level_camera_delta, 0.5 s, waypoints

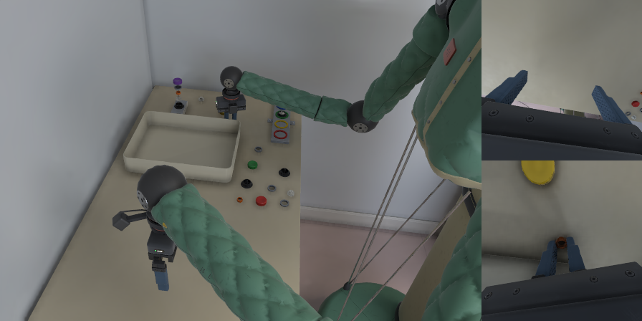R 1 984 1364, 0 100 0, 97 0 25, 18. L -114 728 515, 0 100 0, 12 0 99, 110. Base. Camera 1803, 3 65 76, 100 -4 0

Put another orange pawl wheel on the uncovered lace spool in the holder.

R524455510497476497489 L500500500500500500500 B500500500
